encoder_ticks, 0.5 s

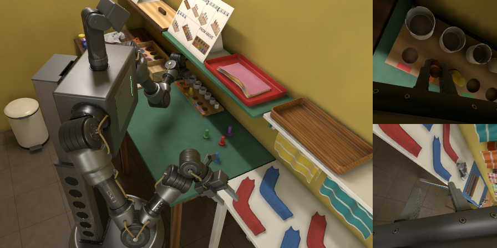R joints 24 17 -21 131 14 -108 -74, 549 -251 270, 69 -6 -72, 72 -6 69, 50. L joints 17 18 77 90 -7 -90 -24, 296 766 76, 28 31 -91, 74 -67 0, 17. Torso joints 765. Base. Camera 435 -893 1155, -6 75 -66, 99 12 5
2316,2241,1808,3539,2207,820,1206,50,2245,2258,2922,3073,1964,1018,1774,17,765,0,0,2048

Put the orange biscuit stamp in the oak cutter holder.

2316,2241,1808,3539,2207,820,1206,50,2238,2253,2924,3042,1965,1057,1773,14,765,0,0,2048
